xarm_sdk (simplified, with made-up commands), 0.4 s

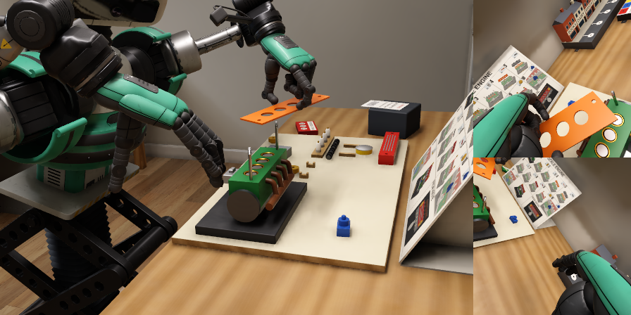R 459 -398 1028, 0 1 -100, 87 50 1, 96, tips 15 -12 123, 21 106 124, 4 106 125, -13 107 122, -28 104 102. L 497 4 1012, -2 -3 -100, -89 46 0, 32, tips 16 -15 108, 16 -79 109, 6 -45 63, -10 -43 56, -22 -42 51. Base. Camera 758 -907 1256, -35 87 -34, 93 36 -6
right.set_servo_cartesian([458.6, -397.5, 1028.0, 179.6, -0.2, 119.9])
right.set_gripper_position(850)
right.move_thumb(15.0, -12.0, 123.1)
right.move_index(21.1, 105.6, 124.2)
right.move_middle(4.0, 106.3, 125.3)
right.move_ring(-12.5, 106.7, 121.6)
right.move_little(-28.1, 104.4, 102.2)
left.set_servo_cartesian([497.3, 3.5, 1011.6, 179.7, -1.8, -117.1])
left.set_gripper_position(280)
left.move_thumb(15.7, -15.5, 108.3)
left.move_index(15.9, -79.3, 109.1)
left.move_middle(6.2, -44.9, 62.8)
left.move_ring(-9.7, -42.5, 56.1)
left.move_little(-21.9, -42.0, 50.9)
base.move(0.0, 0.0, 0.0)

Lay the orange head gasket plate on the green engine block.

right.set_servo_cartesian([458.6, -397.9, 1027.5, 179.6, -0.2, 119.9])
right.move_thumb(14.9, -12.0, 123.1)
left.set_servo_cartesian([464.3, -29.4, 1010.6, 179.8, -2.3, -96.5])
left.set_gripper_position(146)
left.move_thumb(15.6, -27.4, 105.3)
left.move_index(17.5, -67.0, 105.1)
left.move_middle(6.2, -45.1, 63.3)
left.move_ring(-9.8, -42.7, 55.8)
left.move_little(-21.3, -41.2, 51.3)
